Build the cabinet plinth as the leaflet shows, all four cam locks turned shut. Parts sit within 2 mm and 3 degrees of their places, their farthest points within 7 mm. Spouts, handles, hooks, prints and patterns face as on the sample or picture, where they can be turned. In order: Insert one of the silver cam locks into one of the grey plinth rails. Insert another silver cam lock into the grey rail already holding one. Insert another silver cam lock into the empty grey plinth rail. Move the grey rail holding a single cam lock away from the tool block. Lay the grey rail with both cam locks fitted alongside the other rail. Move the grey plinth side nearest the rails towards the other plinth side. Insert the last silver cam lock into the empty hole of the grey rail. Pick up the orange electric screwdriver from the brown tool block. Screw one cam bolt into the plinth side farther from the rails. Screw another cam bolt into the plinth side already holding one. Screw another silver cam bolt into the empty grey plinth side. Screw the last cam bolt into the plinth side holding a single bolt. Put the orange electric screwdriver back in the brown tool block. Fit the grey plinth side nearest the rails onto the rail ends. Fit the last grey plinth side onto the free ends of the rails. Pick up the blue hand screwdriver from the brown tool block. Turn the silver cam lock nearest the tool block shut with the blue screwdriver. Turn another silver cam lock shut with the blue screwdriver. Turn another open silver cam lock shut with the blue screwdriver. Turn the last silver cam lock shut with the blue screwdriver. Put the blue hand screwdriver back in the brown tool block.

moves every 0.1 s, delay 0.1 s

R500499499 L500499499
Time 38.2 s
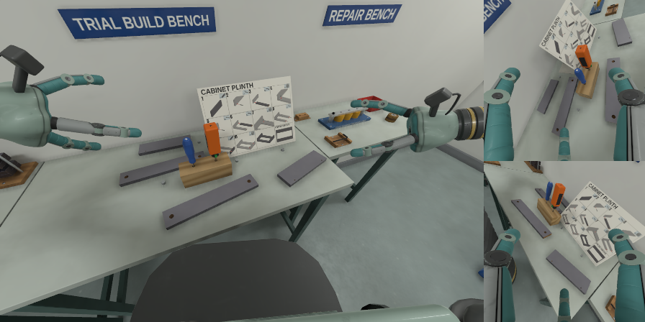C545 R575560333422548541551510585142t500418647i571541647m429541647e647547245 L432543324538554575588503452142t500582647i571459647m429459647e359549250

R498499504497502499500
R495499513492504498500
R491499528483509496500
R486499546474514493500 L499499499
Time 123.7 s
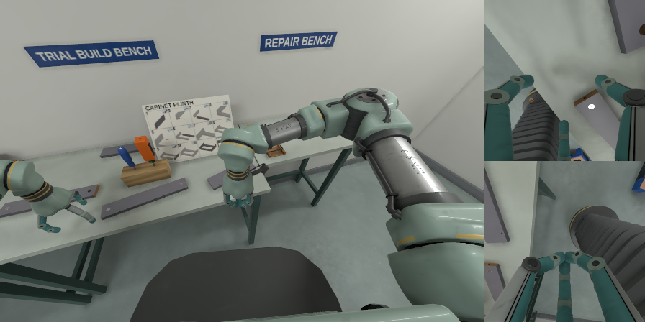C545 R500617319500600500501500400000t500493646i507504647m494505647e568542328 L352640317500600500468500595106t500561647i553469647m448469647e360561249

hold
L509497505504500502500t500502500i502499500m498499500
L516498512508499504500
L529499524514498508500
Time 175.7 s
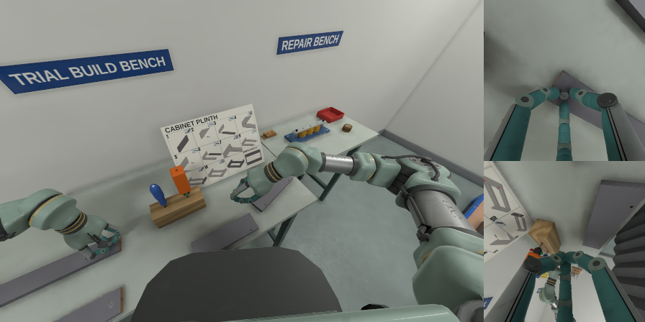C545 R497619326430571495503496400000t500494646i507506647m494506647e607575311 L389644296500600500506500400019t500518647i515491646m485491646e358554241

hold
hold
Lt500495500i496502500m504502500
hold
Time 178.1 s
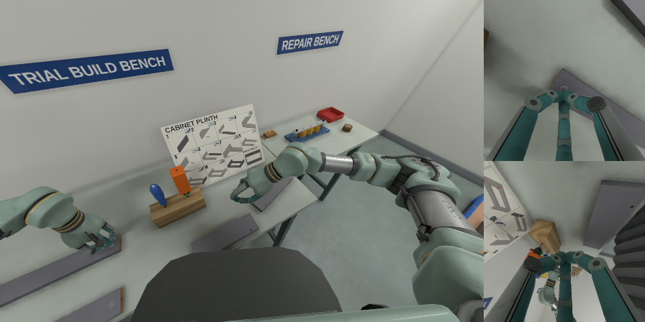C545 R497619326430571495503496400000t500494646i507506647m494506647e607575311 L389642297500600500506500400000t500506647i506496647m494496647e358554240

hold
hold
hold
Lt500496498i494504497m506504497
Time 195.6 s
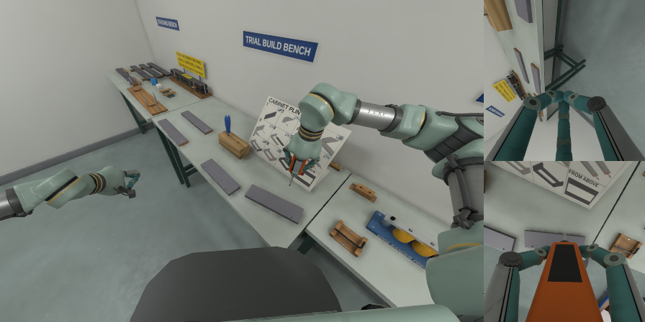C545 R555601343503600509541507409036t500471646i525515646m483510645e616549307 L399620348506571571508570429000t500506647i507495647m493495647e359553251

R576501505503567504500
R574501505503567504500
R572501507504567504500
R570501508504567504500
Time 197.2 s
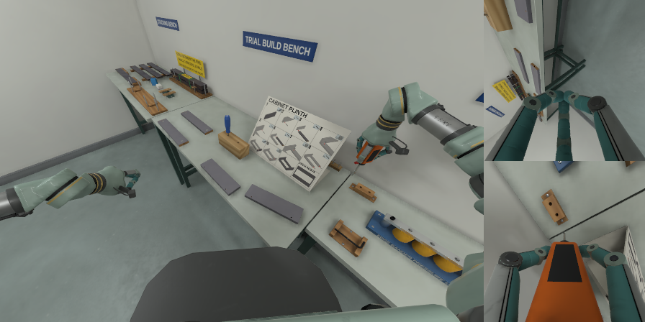C545 R623609367512599509406508533036t500471646i526515646m483510646e630559292 L399620348506571571508570429000t500507646i506495647m494495647e359553251

R516514532504499495500
R513511526504499496500
R508506516
hold
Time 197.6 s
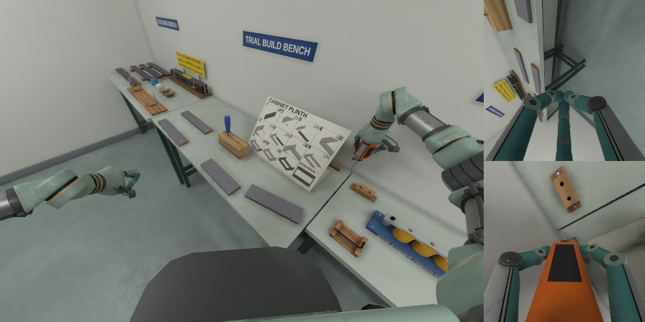C545 R629614378516598513406511533036t500471646i526515646m483510646e623561299 L399620348506571571508570429000t500507646i506495647m494495647e359553250

R501498501501500499500
hold
hold
hold
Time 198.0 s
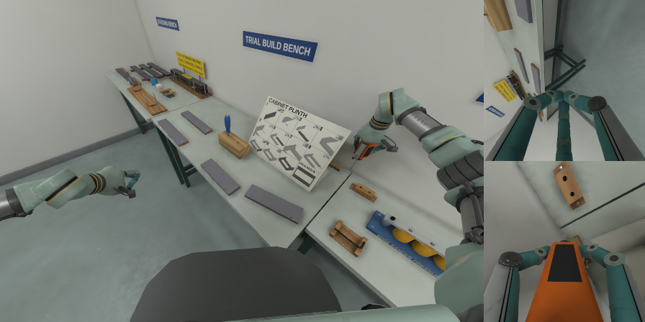C545 R630614379517597514406512533036t500471646i526515646m483510646e622562300 L399620348506571571508570429000t500507646i506495647m494495647e359553250

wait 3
R498497498
Rt500533482m534481474
hold
R499497499
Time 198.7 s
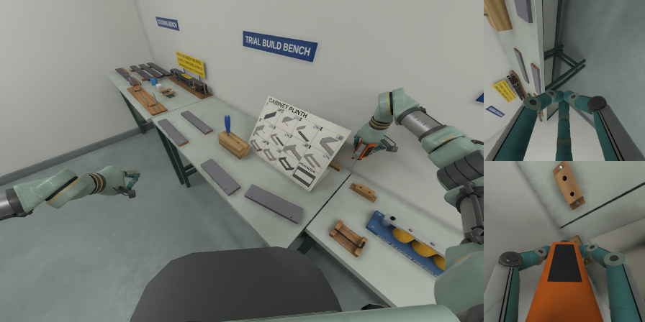C545 R629614379517597514406512533036t500471646i526515646m483510646e622562300 L399620348506571571508570429000t500507646i506495647m494495647e359553250

hold
hold
hold
R496498504
R492499511
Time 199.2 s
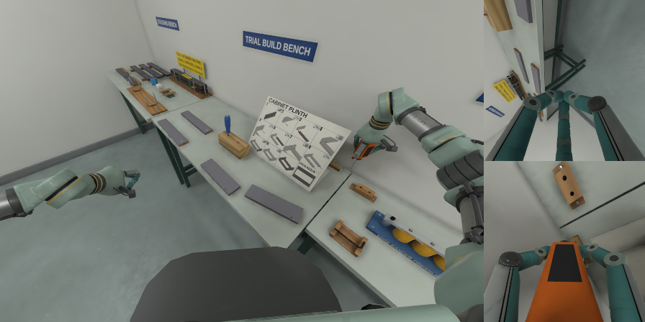C545 R629614380517597514406512533036t500471646i526515646m483510646e622562300 L399620348506571571508570429000t500507646i506495647m494495647e359553250

R489501518501500499500e479496522
R486501522e475494523
R485501522e473494524
R483499522e470494525
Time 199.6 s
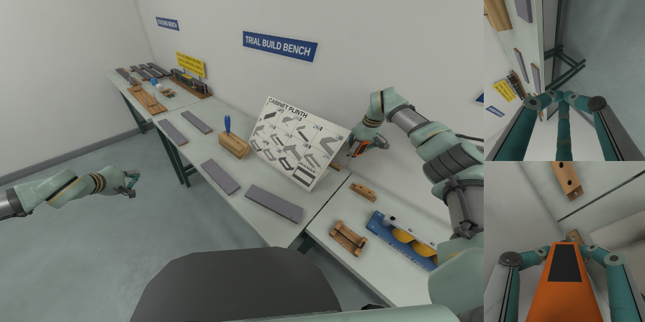C545 R626615385518597515406512533036t500471646i526515646m483510646e618561305 L399620348506571571508570429000t500507646i506495647m494495647e359553250

R482499521
R481498521
R481499521
R481498521501500500500
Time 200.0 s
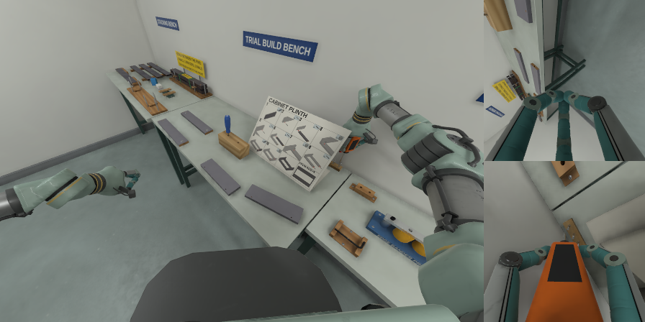C545 R621616393518597515406512533036t500471646i526515646m483510646e609559312 L399620348506571571508570429000t500507646i506495647m494495647e359553250

R482499519
R484500516
R489503509
R493506503
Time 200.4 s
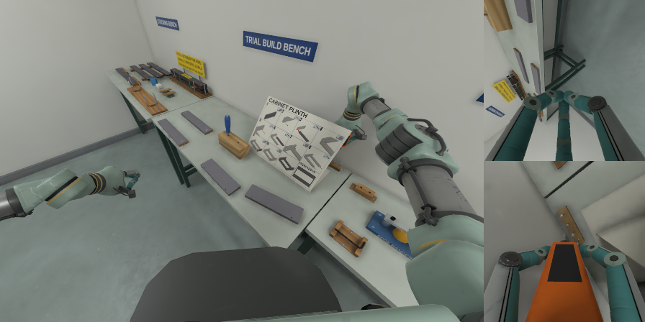C545 R615616400518597515406512533036t500471646i526515646m483510646e597558319 L399620347506571571508570429000t500507646i506495647m494495647e359553250

R497508499
R499509497
R499506495
R499502493499500502500
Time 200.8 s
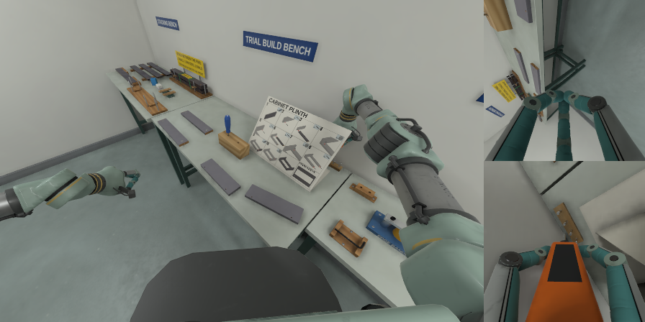C545 R614620401518597515406512533036t500471646i526515646m483510646e591559322 L399620347506571571508570429000t500507646i506495647m494495647e359553250

R499499490498500503500
R500497489497500503500
R500497488497499503500
R500497488497500503500
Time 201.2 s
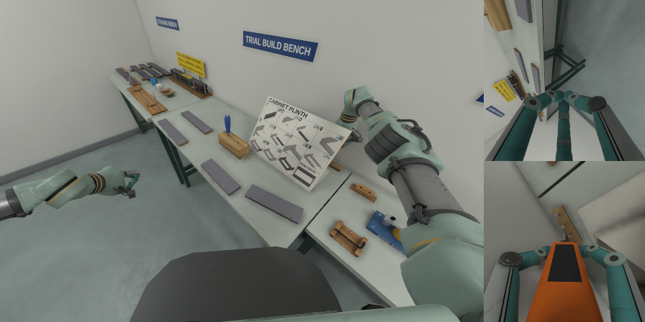C545 R614620399516598513406510533036t500471646i526515646m483510646e592559321 L399620347506571571508570429000t500507646i506495647m494495647e359553250

R500497487497500504500i463471468m533481475
R500496488497500504500
R501496488497500503500
R500496489497500503500
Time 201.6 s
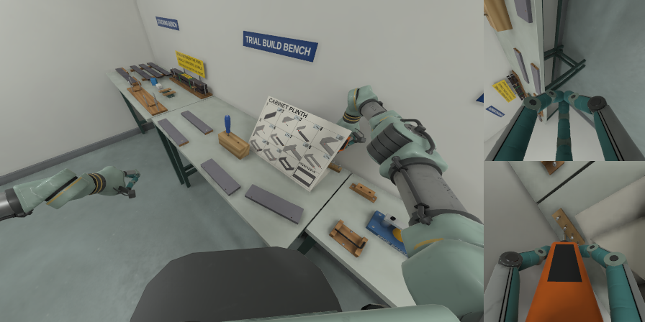C545 R615620396511599510406508532036t500471646i526515646m483510646e593559321 L399620347506571571508570429000t500507646i506495647m494495647e359553250

R500493491
R500489493
R501485495
R502484495
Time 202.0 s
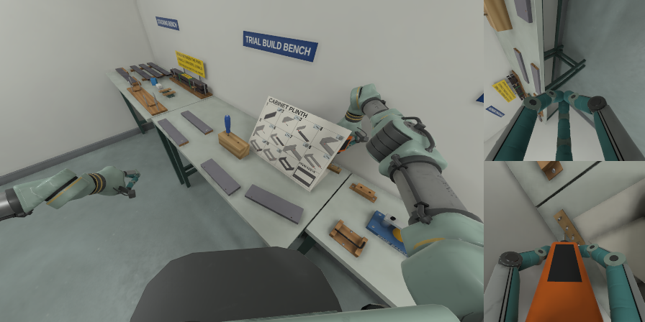C545 R615618395510599508406506532036t500471646i526515646m483510646e592557321 L399620347506571571508570429000t500507646i506495647m494495647e359553250

R504483492
R505482489499500501500
R508480487
R508480486499500502500
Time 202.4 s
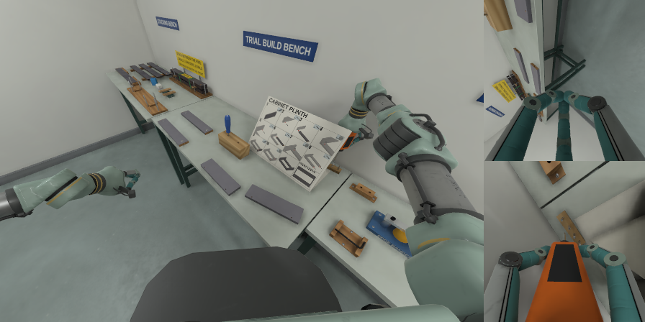C545 R617613394509599507406506532036t500471646i526515646m483510646e596555320 L399620347506571571508570429000t500507646i506495647m494495647e359553250

R508481485498500502500
R509483484498500503500
R508485483497500503500
R509488481497500504500
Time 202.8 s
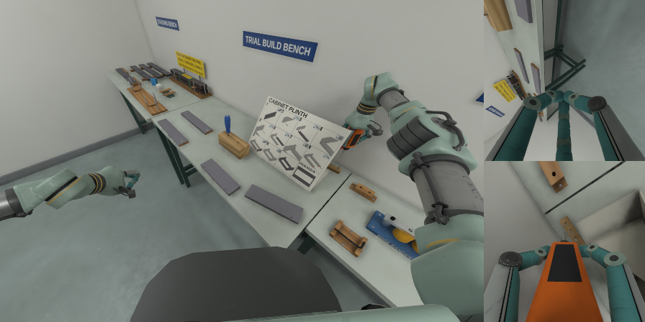C545 R619609390507600505405505532036t500471646i526515646m483510646e600553318 L399620347506571571508570429000t500507646i506495647m494495647e359553250

R508491480496500504500
R508493480496500504500
R505495485
R502496490499500502500
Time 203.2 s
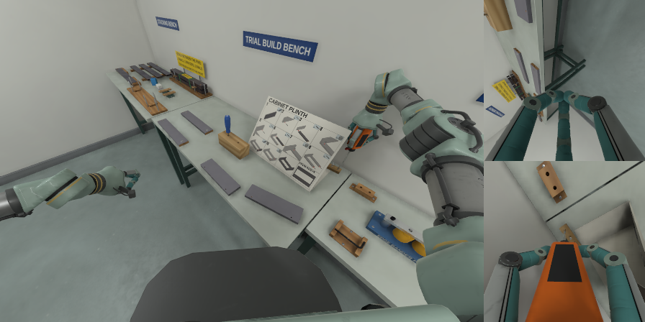C545 R622606385502600501405502532036t500471646i526515645m483510646e605551315 L399620348506571571508570429000t500507646i506495647m494495647e359553250

hold
hold
R499498497 Lt500495498
hold
hold
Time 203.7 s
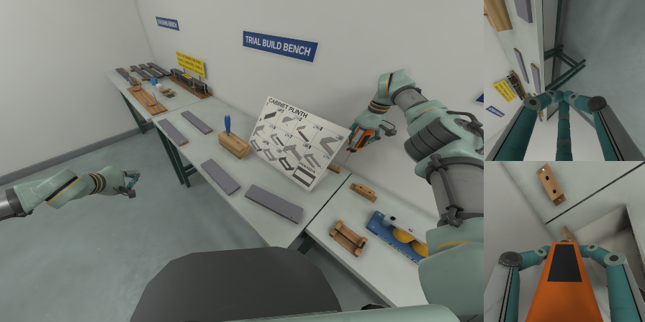C545 R622606384501600501405501532036t500471646i526515645m483510646e606551314 L399620348506571571508570429000t500506647i507495647m493495647e359553250

Lt500496498
hold
R499498496
hold
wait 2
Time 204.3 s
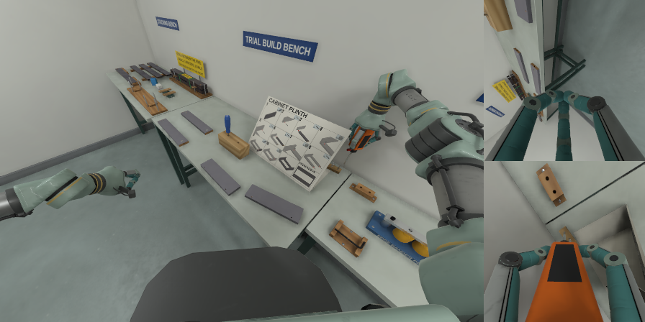C545 R622607384501600501405501532036t500471646i526515645m483510646e607552313 L399620348506571571508570429000t500506647i507495647m494495647e359553250

hold
R498498500
R497499502501500499500
R496499504 Lm504502497
R496499504501500498500
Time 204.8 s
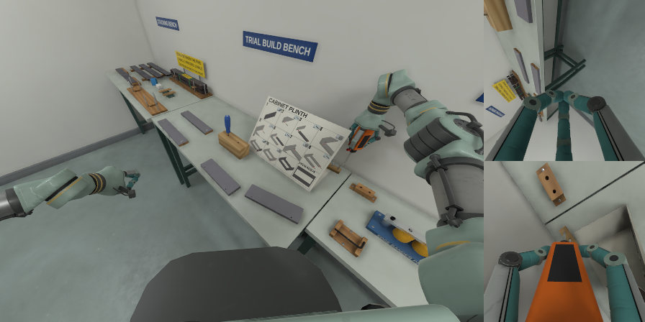C545 R622607384501600501405501532036t500471646i526515646m483510646e606552314 L399620348506571571508570429000t500506647i507495647m493495647e359553250

R496498503
Li496502498
hold
R499498497
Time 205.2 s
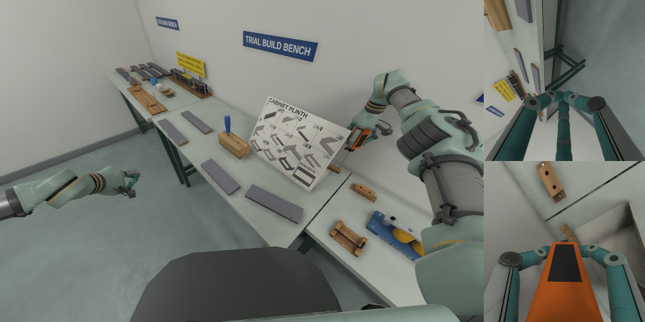C545 R621607386503600502405502532036t500471646i526515645m483510646e603551316 L399620348506571571508570429000t500506647i506495647m493495646e359553250

hold
hold
Rt500533481i463472467m533482476
Lm505503498
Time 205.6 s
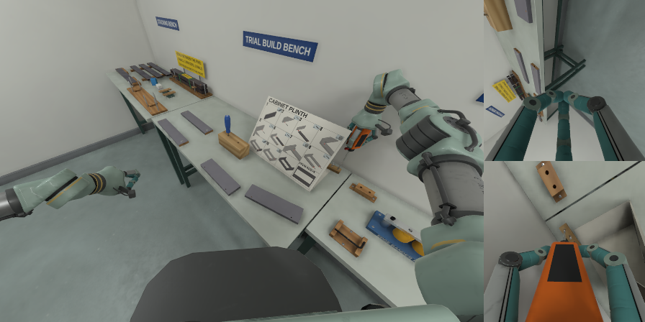C545 R621607386503600502405502532036t500471645i525515645m483510646e603551316 L399620348506571571508570429000t500506647i506495647m493495647e359553250

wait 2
R499500496501500500500
R499503496
R500505496
R500505497
R499505497
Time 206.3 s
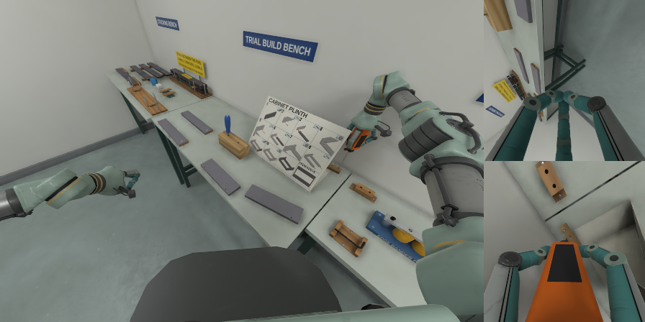C545 R621609386503600502405502532036t500471645i525515645m483510646e605553315 L399620348506571571508570429000t500506647i506495647m493495647e359553250

R499504498
R499504497
R499504497
hold
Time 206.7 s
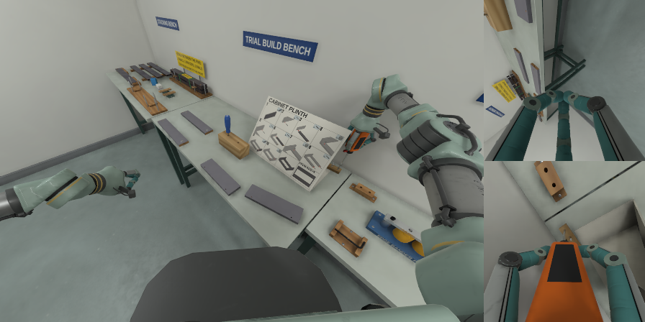C545 R621610386503600503405502532036t500471645i525515645m483510646e604554315 L399620348506571571508570429000t500506647i506495647m493495647e359553250

hold
hold
hold
hold
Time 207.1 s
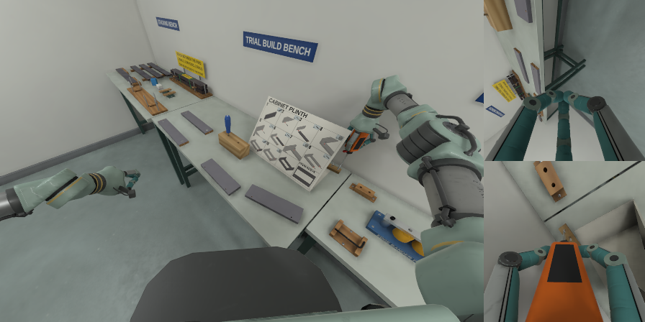C545 R621611387503600503405502532036t500471645i525515645m483510646e605554316 L399620348506570571508570429000t500506647i506495647m493495647e359553251

L501498499
hold
hold
hold
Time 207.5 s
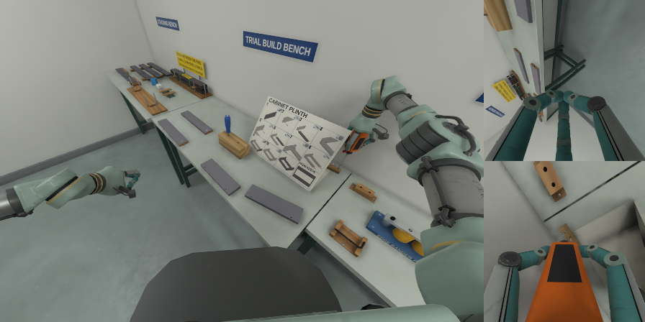C545 R621611386503600503405502532036t500471645i525515645m483510646e605554315 L399620348506571571508570429000t500506647i506495647m493495647e359553251

hold
hold
hold
R500495497 L506499499500501498500t500499499i498501498m503502498
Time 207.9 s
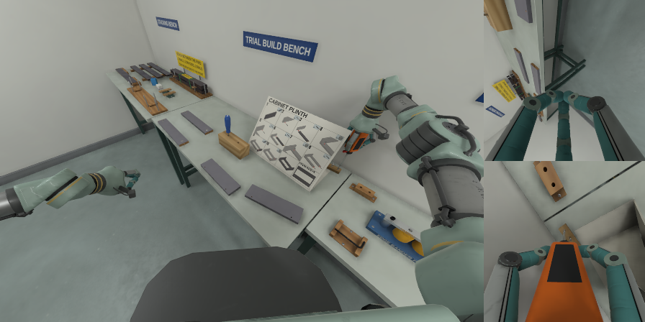C545 R621611386503600503405502532036t500471645i525515645m483510646e605554315 L399620348506571571508570429000t500506647i506495647m493495647e359553251

R501489497 L513500498499502496500t500509500i506496500m494497500
R502483495 L522502498499504493500t500519500i516491500m485491500
R503479492 L529503497498505491500t500521500i518489500m482490500
R505481484 L536504496498506490500i514492500m486492500
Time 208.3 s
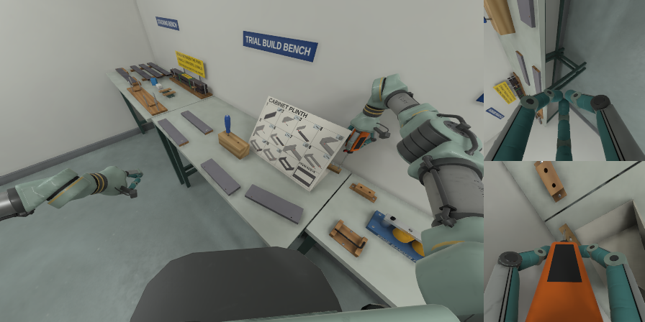C545 R621609386503600502405502532036t500471645i525515645m483510646e605553315 L402620347510571570509569429011t500514646i511492646m489493647e359553251

R507486476 L542504495497507489500
R506491468 L549504495497507489500t500502500i503499500
R503494462t500534481 L553505494496508490500m499500500
R497495458m532482477 L556505493496508491500i500501500
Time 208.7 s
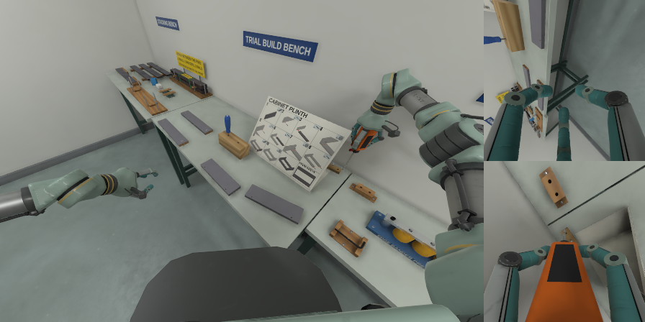C545 R624605379504600503405502532036t500471645i525515645m483510646e618552305 L417623346524571566512566425041t500528646i525484646m476485647e361555257

R493495456 L556506493496508492500e512505532
R487493455 L556506493497507493500e514506534
R481492454e526505466 L556506492497507493500i500501500m500501500
R473492455500501501500e521507471 L556506492497507494500
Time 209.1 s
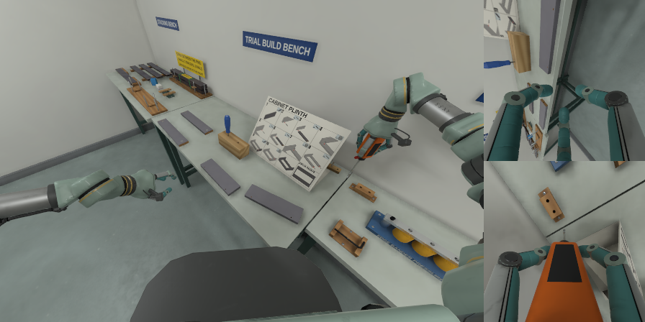C545 R621604366504600503405502532036t500471645i525515645m483510646e629554293 L435625345536571561511561422041t500529647i525485646m475485647e365557267

R463493456500503501500e516508476 L556506492496507495500
R451495457499505501500e510507484 L556506492496506496500
R441496457499507501500e506506490 L556506492496506496500
R433498456499508501500 L556506492497506496500
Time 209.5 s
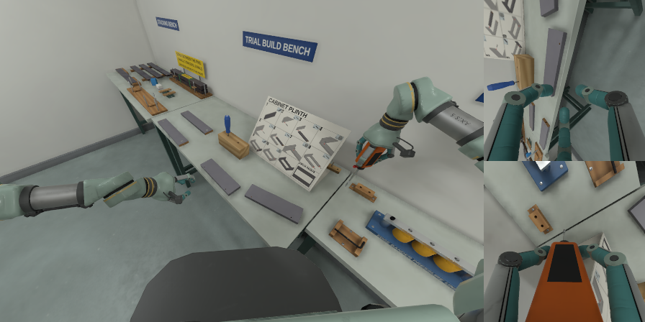C545 R610603352503600503406502535036t500471645i525515645m483510646e634556285 L453627343544571555508558419041t500529647i525486646m475486647e371561279

R430498455499509501500 L556505492497506496500
R429498454499509502500 L556505491497506496500
R429499454499509502500 L556504491497506496500
R428499455499509502500 L553505491496506497500
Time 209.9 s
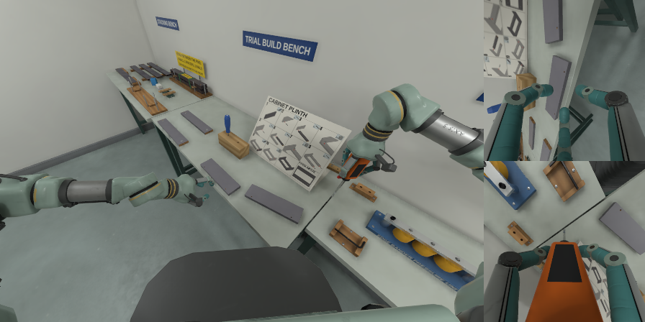C545 R591602340503600502410501543036t500471645i525515645m483510646e634558285 L469628341550571550506555416041t500529647i525486646m475486647e378564287

R429499455498509502500 L550504492497505497500
R433499458498509501500 L544503493497505498500
R439499461499508501500 L537503494498504498500
R450499469499506501500 L530502495498503498500
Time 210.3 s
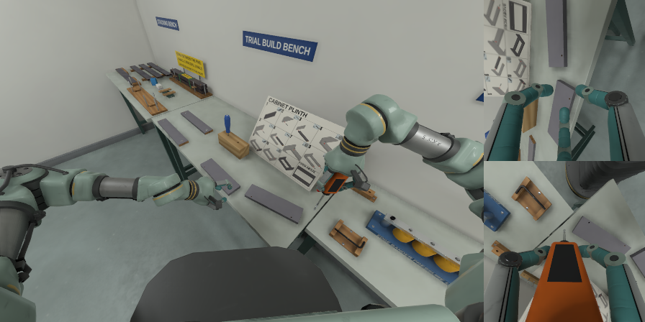C545 R567603324501600501415501553036t500471645i525515645m483510646e625563296 L488630338555571543502551414041t500529647i525486646m475486647e390569298

R463498477499505501500 L523501495
R477498486 L515500496499502499500e512500509
hold
hold
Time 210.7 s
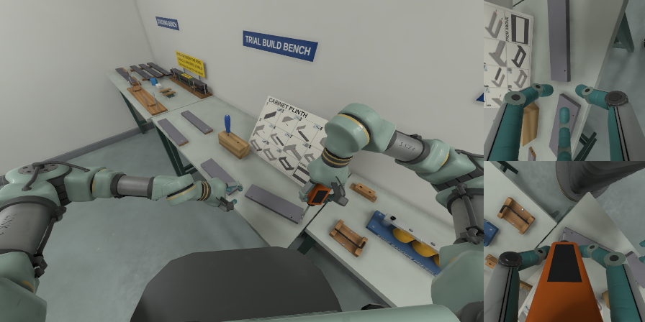C545 R556603318501600500418501557036t500471645i525515645m483510646e620565301 L495631337557571541501549413041t500529647i525486646m475486647e395571301

R498498498500500501500
hold
hold
hold
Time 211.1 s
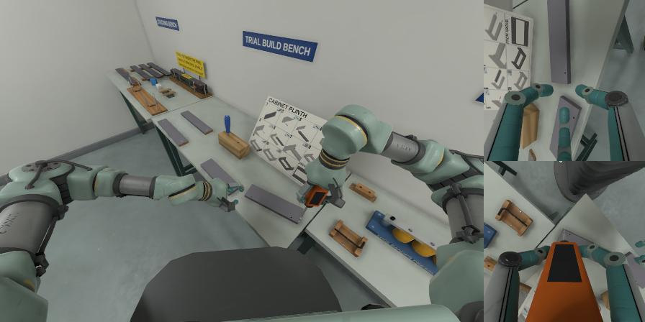C545 R555603317500600500418500557036t500471645i525515645m483510646e619566302 L496632337557571540500549413041t500529647i525486646m475486647e395571302

hold
L499499499
R499497500 L498499499
hold
R499497500 L498499499
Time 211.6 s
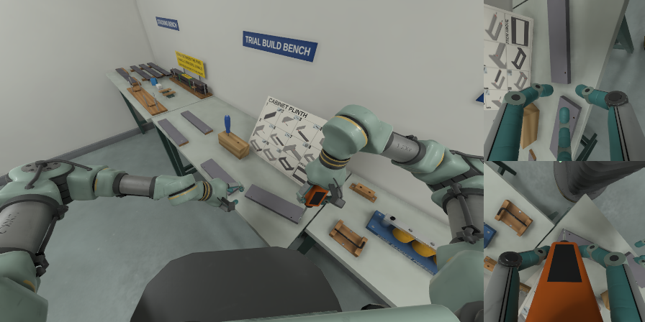C545 R555603317500600500418500557036t500471645i525515645m483510646e619566302 L496632337557571540500549413041t500529647i525486646m475486647e395571302

hold
hold
B500498505
B500492519
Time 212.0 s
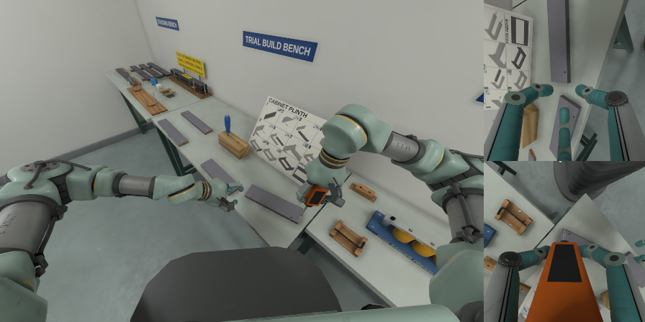C545 R555603317500600500418500557036t500471645i525515645m483510646e619566302 L495632337558571540500549413041t500529647i525486646m475486647e395571302

R500498499 B500486535
B500482543
B500484538
B500491523
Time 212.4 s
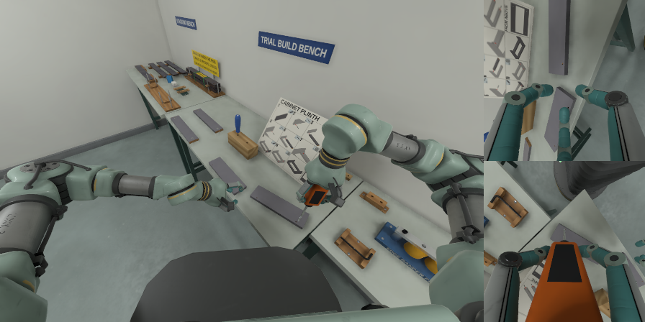C545 R555603318500600500418500557036t500471645i525515645m483510646e619566302 L495632337557571540500549413041t500529647i525486646m475486647e394571302

hold
hold
hold
hold
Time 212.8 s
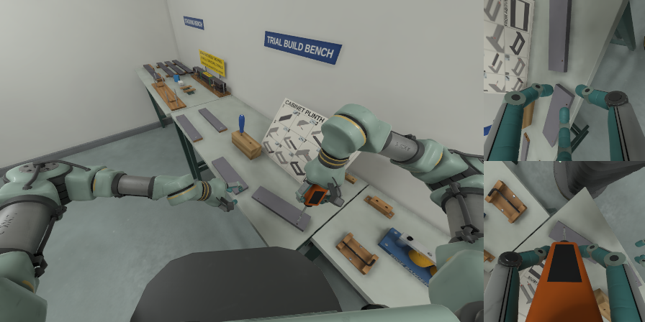C545 R554603318500600500418500557036t500471645i525515645m483510646e619566302 L495632337558571540500549413041t500529647i525486646m475486647e394570301

hold
hold
hold
hold
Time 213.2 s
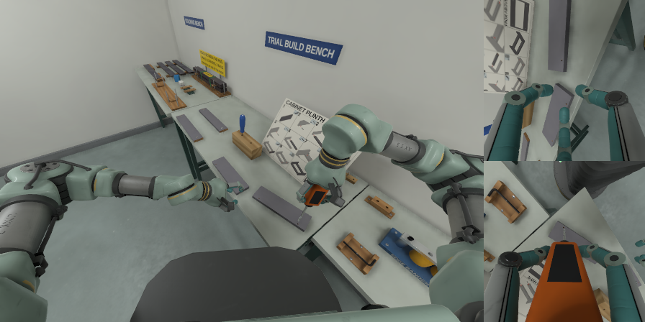C545 R555603318500600500418500557036t500471645i525515645m483510646e619566302 L495632337557571540500549413041t500529647i525486646m475486647e394571302

hold
L507500497500501499500
L518501495499502498500
L536502493498504497500
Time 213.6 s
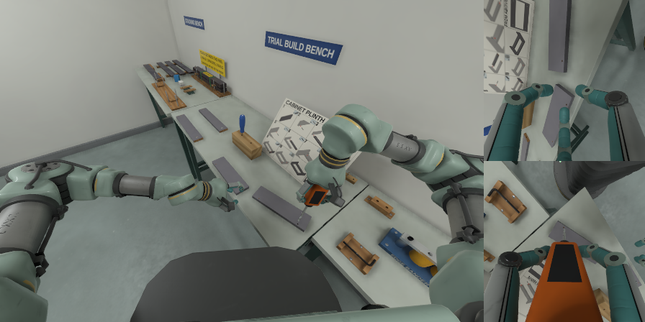C545 R555603318500600500418500557036t500471645i525515645m483510646e620566302 L496632337558571540500549413041t500529647i525486646m475486647e395571302

L551503491497505496500
L565505489496507495500
L573507488495507494500
L577506488495508492500
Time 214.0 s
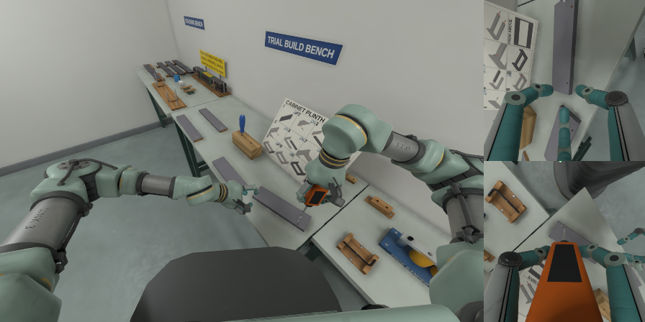C545 R555603318500600500418500557036t500471645i525515645m483510646e619566302 L513634334563570534497546411041t500529647i525486646m475486647e405575307

L578506488496509490500
L574505488496509489500
L567505489497509488500
L554502491498507489500
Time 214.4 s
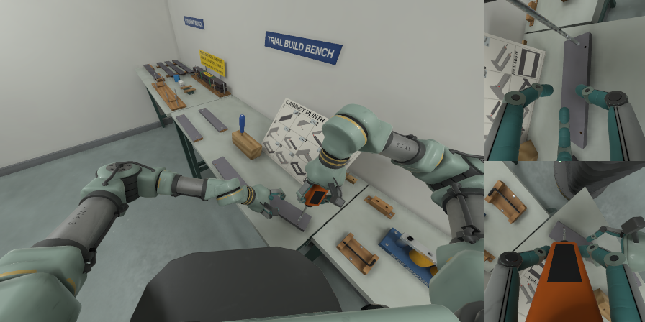C545 R555603317500600500418500557036t500471645i525515645m483510646e619566302 L537636331573564524492542410041t500529647i525486646m475486647e424582312

L539501493498505491500
L522500495499503494500
hold
hold
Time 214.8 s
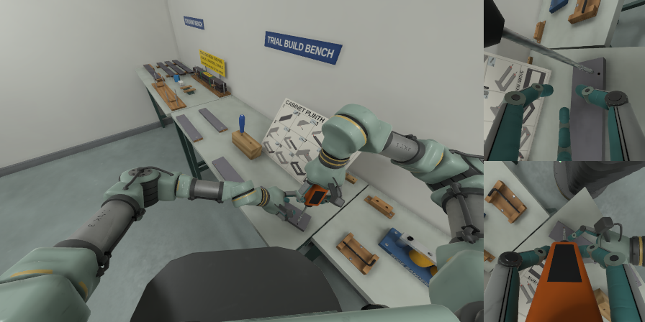C545 R555603317500600500418500557036t500471645i525515645m483510646e619566302 L550637329580558518491541409041t500529647i525486646m475486647e434588312

hold
hold
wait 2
R500501498 L500505499
R501503497 L500512499
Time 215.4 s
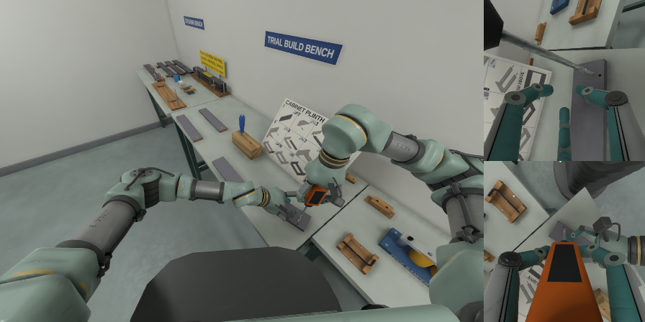C545 R555603317500600500418500557036t500471645i525515645m483510646e619566302 L551637329580557518491541409041t500529647i525486646m475486647e435589312

R501504497 L500517499
R500504497 L500518499
R499503498 L499515499
R499502498 L499513499
